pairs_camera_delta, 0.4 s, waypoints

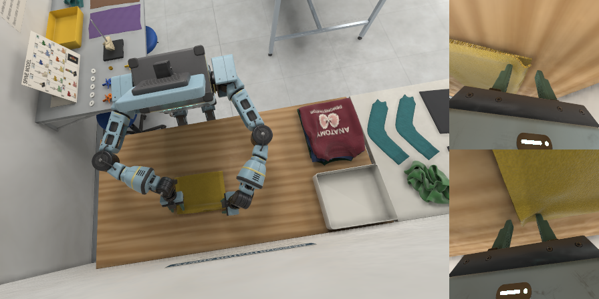R -253 320 1228, 14 70 70, 98 -18 -2, 48. L -5 303 1210, -40 36 84, 14 93 -34, 48. Base. Camera 1270, -9 -32 -94

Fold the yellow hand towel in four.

R: position x=-5 y=-5 z=-20 rotation rx=+4.5 ry=+1.4 rz=-0.9 | L: position x=-18 y=-26 z=-41 rotation rx=-1.0 ry=-3.3 rz=-9.5 | base forward=+0 left=+0 turn_left=+0.0
